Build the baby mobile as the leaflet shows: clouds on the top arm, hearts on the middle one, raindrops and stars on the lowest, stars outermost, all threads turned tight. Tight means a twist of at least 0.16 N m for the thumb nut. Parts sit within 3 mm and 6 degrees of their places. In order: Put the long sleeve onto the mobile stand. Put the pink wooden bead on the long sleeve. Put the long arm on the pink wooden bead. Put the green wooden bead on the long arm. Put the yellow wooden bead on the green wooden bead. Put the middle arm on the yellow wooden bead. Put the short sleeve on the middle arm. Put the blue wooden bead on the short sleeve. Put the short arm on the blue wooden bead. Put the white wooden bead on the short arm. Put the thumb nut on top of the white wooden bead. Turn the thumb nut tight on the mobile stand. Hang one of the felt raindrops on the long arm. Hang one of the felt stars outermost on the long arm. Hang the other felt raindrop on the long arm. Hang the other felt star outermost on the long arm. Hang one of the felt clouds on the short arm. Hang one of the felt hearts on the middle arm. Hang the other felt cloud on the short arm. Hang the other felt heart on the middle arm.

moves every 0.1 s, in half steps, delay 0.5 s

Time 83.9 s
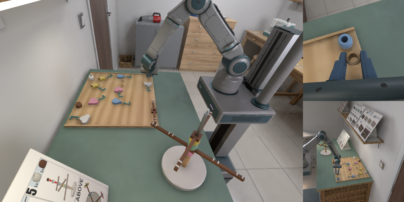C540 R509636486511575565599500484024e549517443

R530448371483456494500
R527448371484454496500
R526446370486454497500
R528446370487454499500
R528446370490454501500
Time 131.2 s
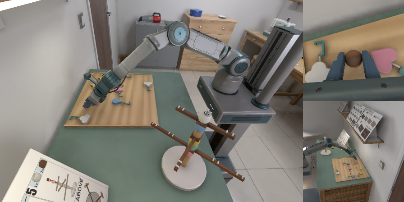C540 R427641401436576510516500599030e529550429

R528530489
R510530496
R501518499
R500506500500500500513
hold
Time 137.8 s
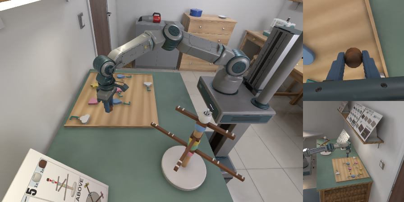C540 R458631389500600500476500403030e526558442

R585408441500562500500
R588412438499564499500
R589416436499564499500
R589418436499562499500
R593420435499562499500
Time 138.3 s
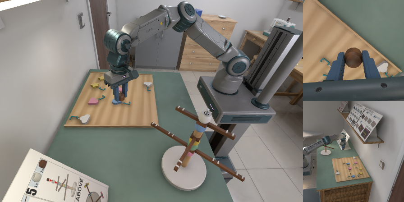C540 R479600374499600500425500433030e538531438

R595422434499562499500
R596426432500562500500
R596428432500560500500e547472459
R596430432499560499500e538480462
R596436432499560499500e540484458
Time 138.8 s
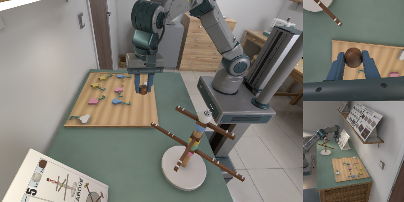C540 R500580359500600500402500480030e549517432

R595458434499550499500e528492458
R588482438500536500500e517500463
R562504455500520500500e507504473
R540512472e504502484
R518510487499502499500e501500493
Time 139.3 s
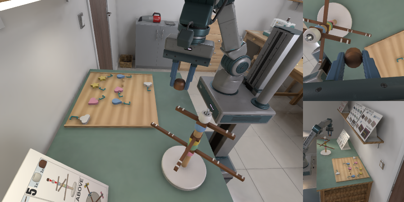C540 R528559339500600500409500541030e565506418

hold
hold
hold
R499508501
R499518501
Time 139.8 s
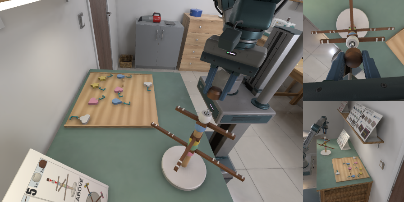C540 R543558328500600500417500556030e568506412

R499532501
R500538500
R500534500
R500524500
R500512500
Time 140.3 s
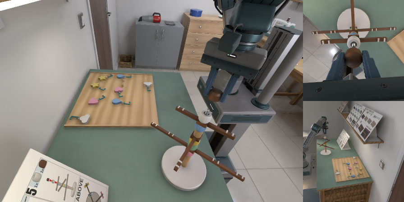C540 R543560328500600500417500556030e567506412

hold
hold
hold
R500502500
hold
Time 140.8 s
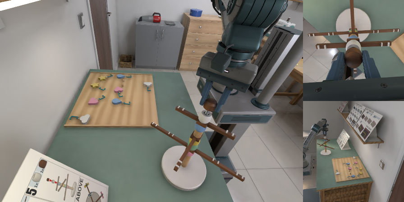C540 R543568328500600500417500556030e566507413

R500506500
R500508500
R500508500
R499508501
R500506503
R501504501
R500502500
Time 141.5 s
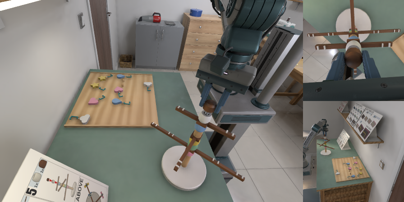C540 R543569328500600500417500556030e566507413

hold
hold
hold
R501500501500546500500
R501500501500594500500e508496497
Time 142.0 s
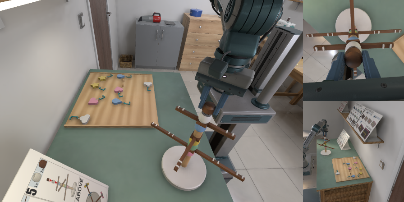C540 R543570328500600500417500556030e565508413

R500500500500612500500e503500500
R499502501499612499500e500500500
R499502501500612500500e500500500
R499500501500604500500e501500499
R499498501500566500500
R499498501500526500500
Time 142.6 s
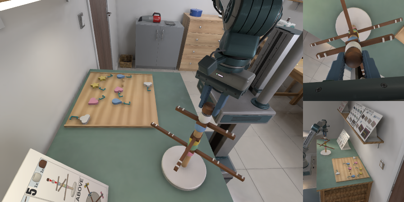C540 R543571328500600500449500586030e566507413

hold
hold
R500498503500500500510
hold
hold
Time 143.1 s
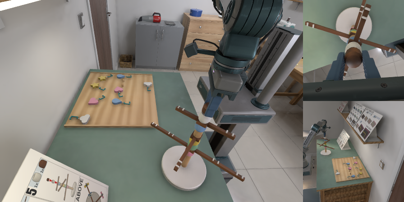C540 R543571328500600500526500597030e567507412

hold
R500500500500492500500
R500500500500454500500
R500502500500414500500
R500502500500394500500
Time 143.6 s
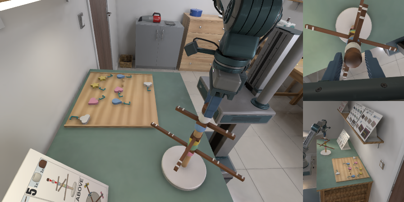C540 R543571328500600500528500596040e567507413

R500500500501390501500e465524507
R500500500501390501500
R500500500500390500500
R503500500500390500500
R501500501500392500500
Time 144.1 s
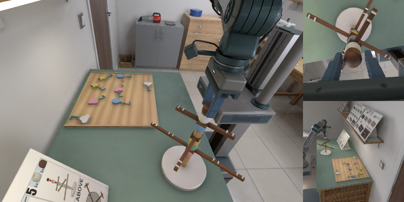C540 R543571328500600500486500599040e563509414

R500502500500392500500
R500502500501390501500
R500500500501390501500
R500500500501390499500
R499500501501390499500e470536496
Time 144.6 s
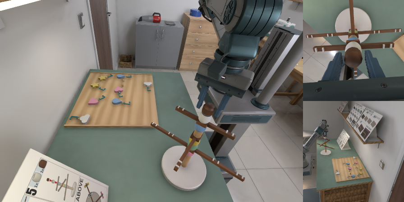C540 R543571328500600500413500549040e556514415

R500500500500390500500
R501500501500390500500
R501500501501390501500
R500500500501390501500
R501500499500392500500
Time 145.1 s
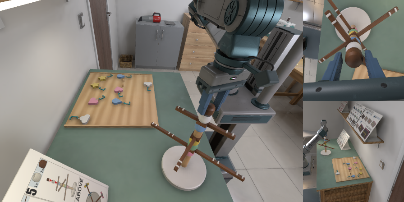C540 R543571328500600500418500443040e547524415

R500502500500392500500e492514497
R500500500501390501500e497506497
R501498501501390501500e501498499
R500500500500390500500
R499500501500390500500
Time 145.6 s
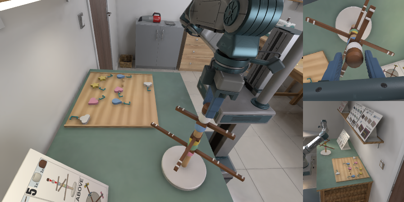C540 R543571328500600500506500400040e542532414

R500502500500398500500
R501500499501436501500
R501500501501476501460
hold
R501500501
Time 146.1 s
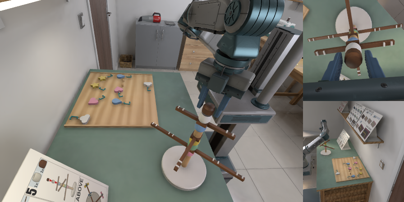C540 R543571328500600500588500452040e540535413

hold
R501500501500508500500
R501500501500548500500
R501500501499590499500
R501500501499610499500
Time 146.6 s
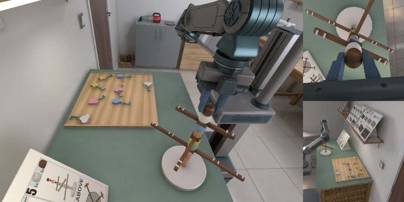C540 R543571328500600500599500489031e539536412

R501500501499612499500
R501500501499614499500
R501500501499614499500
R501500501499614499500
R500500503499614499500e520474506
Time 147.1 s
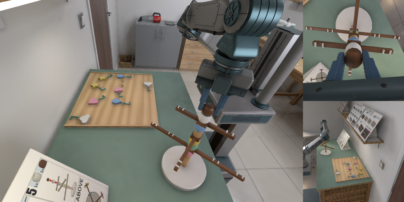C540 R543571328500600500580500440031e542532413

R500500503499614499500
R500500503499614499500
R500500503499614501500
R500498503499614501500
R500498503499614501500
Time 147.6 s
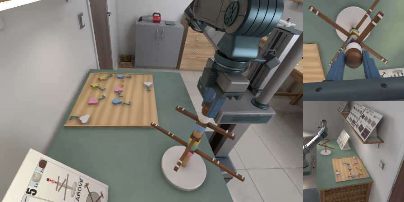C540 R543571328500600500488500401031e548524415

R500498503499616501500
R500498503499616501500
R500498503499614501500
R500498503499614501500
R500498503499614501500
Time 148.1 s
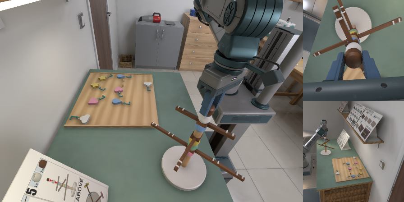C540 R543571328500600500413500451031e553517415

R500498503500614500500
R500498503500614500500e524482496
R500498503500614500500e511490500
R500498503499614499500e500498503
R500498503499614499500e503500503
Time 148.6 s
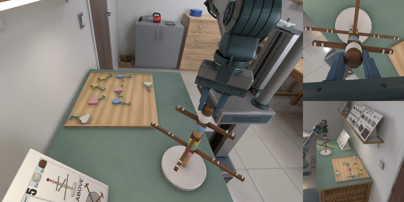C540 R543571328500600500414500551031e562510414

R500498503497614500500e504498501
R501498501497614500500e501498501
R501498501497614500500e501498501
R501498501497614500500e501498501
R501498501497606500500
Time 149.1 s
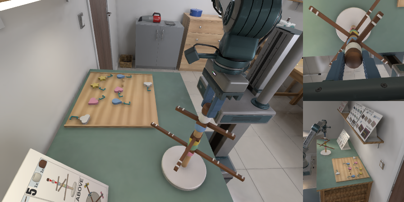C540 R543571328500600501512499599031e567507412

R499498501497566500500
R499498501499524501500
hold
hold
R500496500500500500510
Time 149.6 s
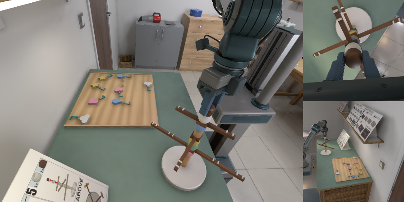C540 R543571328500600500591500541031e568507412

hold
R501498501
R501500501499500501500
R500500500499492501500
R500500500500454500500
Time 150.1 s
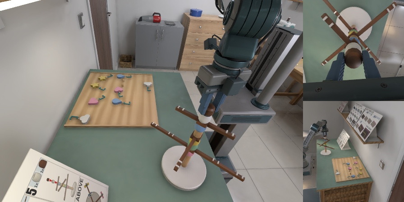C540 R543571328500600500595499531039e568506412

R500502500501412501500
R499502501501392501500
R499500501500388500500e463522508
R500500500500386500500
R500500500501386501500
